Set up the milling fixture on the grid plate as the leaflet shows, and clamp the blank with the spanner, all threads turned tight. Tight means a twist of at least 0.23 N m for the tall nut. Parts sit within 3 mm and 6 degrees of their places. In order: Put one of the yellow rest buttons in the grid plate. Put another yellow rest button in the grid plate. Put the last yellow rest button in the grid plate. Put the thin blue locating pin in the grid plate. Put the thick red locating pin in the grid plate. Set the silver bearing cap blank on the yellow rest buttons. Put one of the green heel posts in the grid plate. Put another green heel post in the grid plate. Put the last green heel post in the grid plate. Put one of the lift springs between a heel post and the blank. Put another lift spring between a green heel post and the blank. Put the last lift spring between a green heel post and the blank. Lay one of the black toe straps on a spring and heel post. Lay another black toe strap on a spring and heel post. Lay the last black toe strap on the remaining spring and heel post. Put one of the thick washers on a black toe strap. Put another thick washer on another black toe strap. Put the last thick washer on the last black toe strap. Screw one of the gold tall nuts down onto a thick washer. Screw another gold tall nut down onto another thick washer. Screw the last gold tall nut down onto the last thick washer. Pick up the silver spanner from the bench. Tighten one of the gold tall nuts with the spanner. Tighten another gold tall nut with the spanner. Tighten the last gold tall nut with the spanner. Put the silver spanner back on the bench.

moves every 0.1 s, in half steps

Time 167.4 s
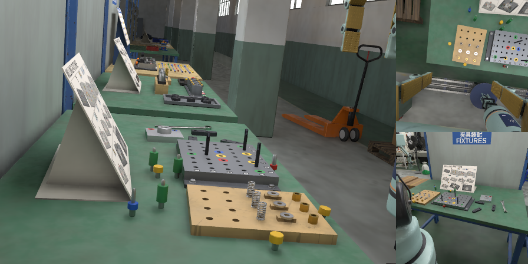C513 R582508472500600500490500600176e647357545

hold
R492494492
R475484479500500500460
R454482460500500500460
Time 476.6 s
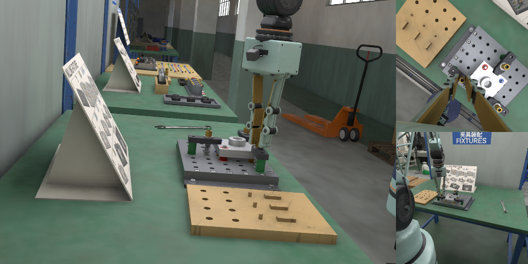C513 R547566537500600500434500575024e599378560

R500500500500418500500
R500500500500420500500
R500500500500420500500
R500500500500420500500
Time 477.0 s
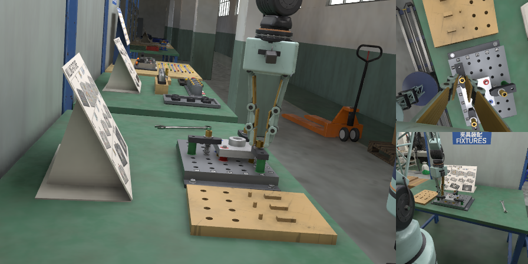C513 R547566537500600500402500522024e599378560

R500500500500420500500
R500500500500418500500
R498500500500418502500
R498500500500420502500
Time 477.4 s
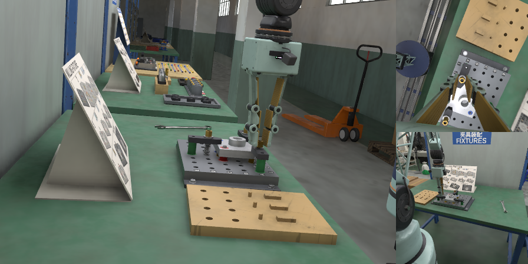C513 R547566537500600500408500460024e599378560

R500500500500420500500
R502500500500420500500
R500500500500430500500
R500500500500446500500
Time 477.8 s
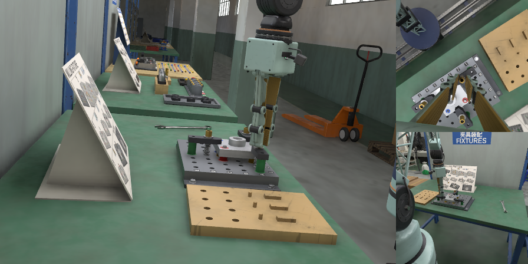C513 R547566537500600500446500416024e599378559

R500500500500468500500
R500500500500488500500
hold
R500500500500502500491
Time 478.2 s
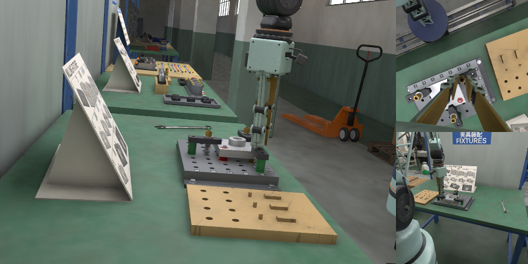C513 R547566537500600500459500409024e599378559

hold
R500500500500500500500
hold
R500500500500500500496
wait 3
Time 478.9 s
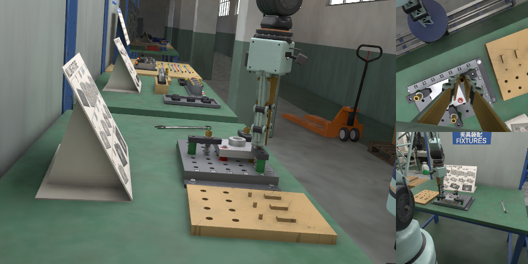C513 R547566537500600500458500409016e599378560

R500500500500520500500
R500500500500542500500
R500500500500562500500
R500500500500574500500
